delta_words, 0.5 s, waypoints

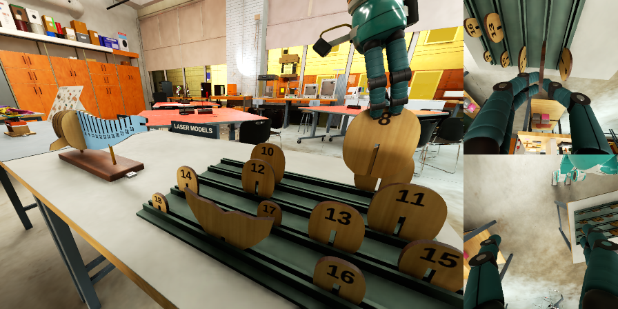R 369 -268 -172, 0 100 0, -75 0 66, 126, tips 0 -75 146, 12 74 147, -12 74 147. L 239 22 280, 25 95 -17, 48 3 88, 0, tips 0 9 145, 12 -8 147, -12 -8 146. Base. Head 41 20. Camera 1064, 0 34 94, 100 0 0

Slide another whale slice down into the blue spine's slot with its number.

R left 1 away 1 tipaway 0 L left 178 up 38 away 66 tipnear 1 ccw 20t500476486i500521489m500519490 B500500500 E500500
